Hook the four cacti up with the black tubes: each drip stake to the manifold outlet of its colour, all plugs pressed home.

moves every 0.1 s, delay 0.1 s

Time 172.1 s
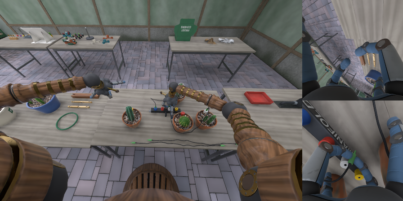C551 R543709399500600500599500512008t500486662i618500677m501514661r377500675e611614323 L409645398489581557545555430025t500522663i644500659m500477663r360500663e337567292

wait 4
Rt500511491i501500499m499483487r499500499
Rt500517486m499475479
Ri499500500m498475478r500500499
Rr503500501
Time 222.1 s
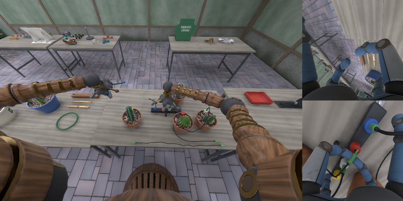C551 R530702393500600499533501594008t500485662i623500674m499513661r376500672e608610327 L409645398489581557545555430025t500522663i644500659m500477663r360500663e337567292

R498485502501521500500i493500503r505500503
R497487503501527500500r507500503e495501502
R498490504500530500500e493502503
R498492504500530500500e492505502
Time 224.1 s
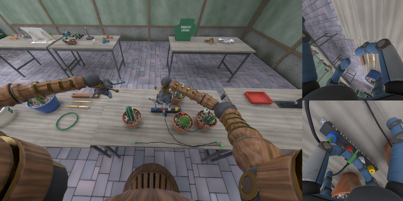C551 R526696398500600500600500497008t500485662i616500676m499513661r384500676e602618326 L409645398489581557545555430025t500522663i644500659m500477663r360500663e337566293

R501519502
R501518500e493504500
R501514499
R501510500
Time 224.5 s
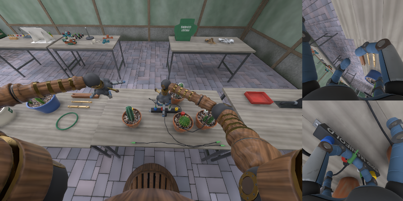C551 R527704399500600499600500497008t500485662i616500676m499513661r384500676e599621325 L409645398489581557545555430025t500522663i644500659m500477663r360500663e337567292

R501509499
R501507499
R501506498
R501505498
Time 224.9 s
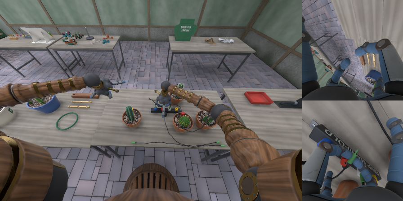C551 R527708399500600499600500497008t500485662i616500676m500513660r384500676e598622325 L409645398489581557545555430025t500522663i644500659m500477663r360500663e337567293

hold
hold
hold
hold
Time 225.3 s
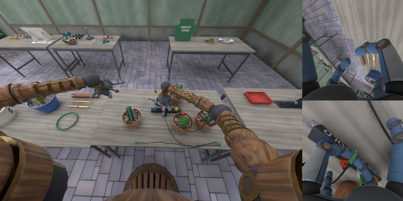C551 R527708399500600499600500497008t500485662i616500676m500513660r384500676e598623325 L409645398489581557545555430025t500522663i644500659m500477663r360500663e337567293

R500502497
hold
R501502496
R501502496
hold
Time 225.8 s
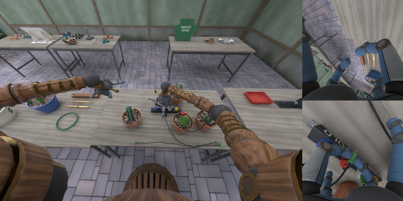C551 R527709399500600499600500497008t500485662i616500676m501513660r384500676e599623324 L409645398489581557545555430025t500522663i644500659m500477663r360500663e337567292

hold
hold
hold
Rt500511492i502500499m499484489r497500499
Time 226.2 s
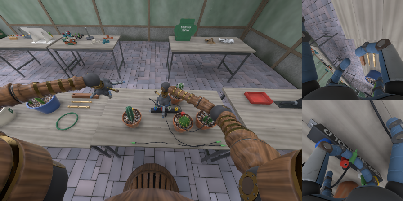C551 R527709399500600499600500497008t500485662i616500676m501513660r384500676e599623324 L409645398489581557545555430025t500522663i644500659m500477663r360500663e337567292

Rt500516487m499477481
Rt500517487i501500500m499476480r499500500
Ri499500501r501500501
R500497499r502500501
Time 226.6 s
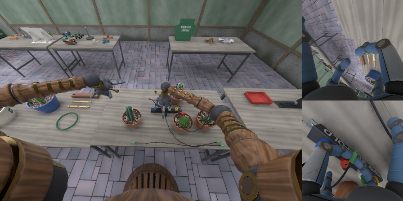C551 R527709399500600499600500497007t500486661i618500676m501513660r382500676e599623324 L409645398489581557545555430025t500522663i644500659m500477663r360500663e337567292

R501494501t500517486
R501485502t500515488i498500501m499477482r502500501
R501474502t500512491i496500502m499482487r504500502e502487508
R501463502t500508494i494500502m499487491r506500502e505482509
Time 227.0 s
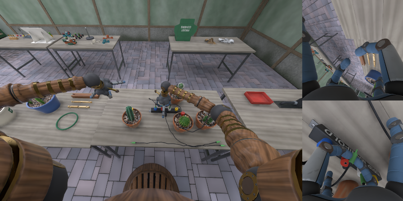C551 R526705399500600500600500497006t500487661i616500677m501513661r384500677e600621325 L409645398489581557545555430025t500522663i644500659m500477663r360500663e337567292

R502453501500499500500i497500501m499488491r503500501e506479510
R502447498500497499500i501500500r499500500e507477510
R503445496500495499500t500510492i503500499m499485489r497500499e508476509
R506450494501491498500t500512490i503500499m499482486r497500499e510477507
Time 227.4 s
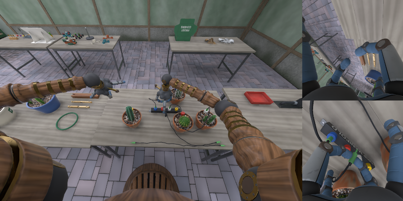C551 R527684400501600501600499500007t500486662i613500678m501513661r387500678e604611328 L409645398489581557545555430025t500522663i644500659m500477663r360500663e337567292

R509457490502485497500t500514489m499480484e512477505
R510469488501479495500t500516487m499478481e510478505
R507481488499474494500t500517486m499475479e504480507
R503492490497471493500e497482509
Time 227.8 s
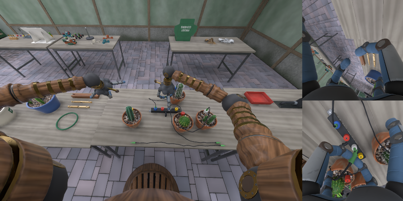C551 R530668396506600504597494525006t500487662i615500678m501513661r385500677e610602330 L409645398489581557545555430025t500522663i644500659m500477663r360500663e337567293

R500499492495471492500e491484511
R498502493493471492500e486485513
R496504493492472493500e482487514
R496504495490474493500e478488514
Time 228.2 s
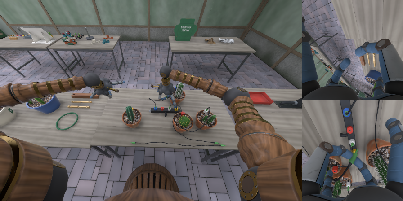C551 R530668393516599501575487565006t500487662i615500678m501513661r385500678e606595335 L409645398489581557545555430025t500522663i644500659m500477663r360500663e337566292

R496505496488476492500e473489515
R496510498487481493500
R497518500488489494500
R498531501491495495500
